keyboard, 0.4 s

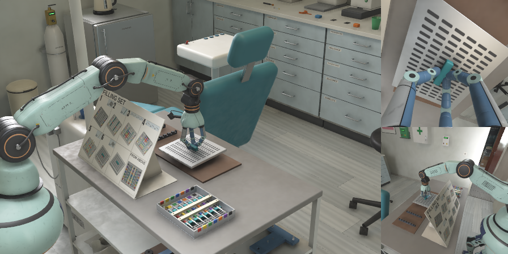R -20 957 1790, 0 100 0, 77 0 64, 9, tips 0 -18 147, 6 8 142, -6 8 143. Base. Camera 1015, -1 44 90, 100 3 0

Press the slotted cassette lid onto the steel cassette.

> d14 r33 s39 i3 l7 x9
